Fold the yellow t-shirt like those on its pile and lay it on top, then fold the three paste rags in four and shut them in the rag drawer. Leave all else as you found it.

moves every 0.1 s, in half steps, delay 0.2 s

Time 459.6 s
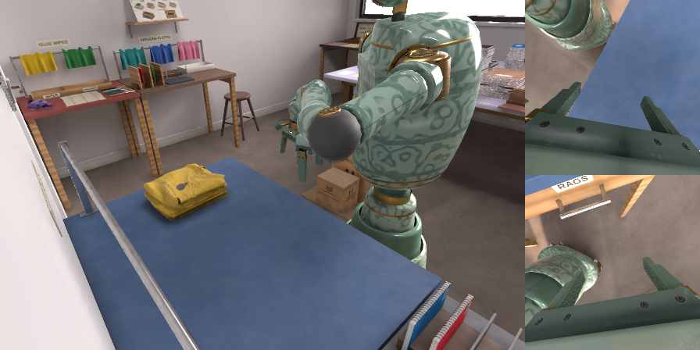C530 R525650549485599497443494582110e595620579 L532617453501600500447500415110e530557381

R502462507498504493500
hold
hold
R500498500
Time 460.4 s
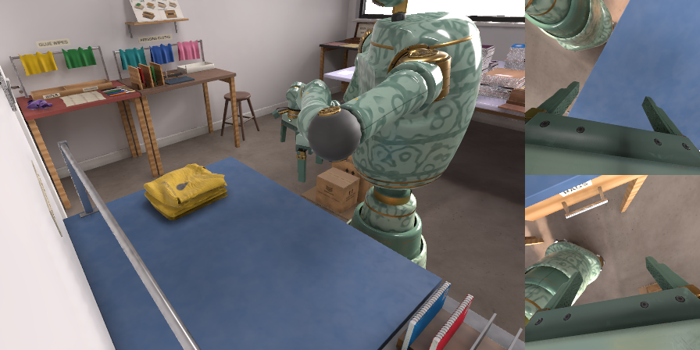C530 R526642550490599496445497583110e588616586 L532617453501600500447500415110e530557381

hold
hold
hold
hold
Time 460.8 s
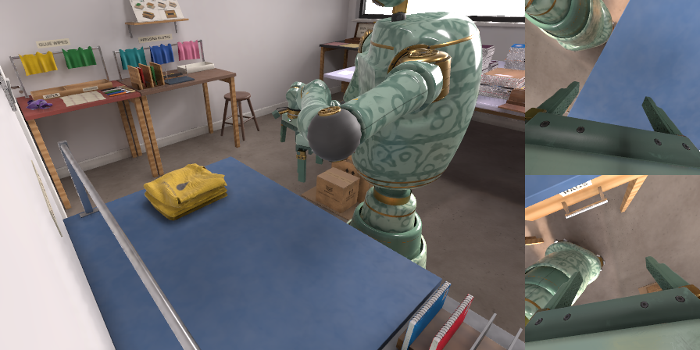C530 R526642550490599496445497584110e588616586 L532617453501600500447500415110e530557381

hold
hold
hold
hold
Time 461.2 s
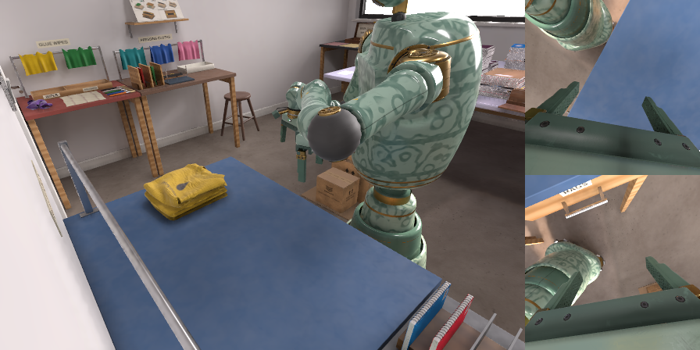C530 R526642550490599496445497584110e588616586 L532617453501600500447500415110e530557381

done
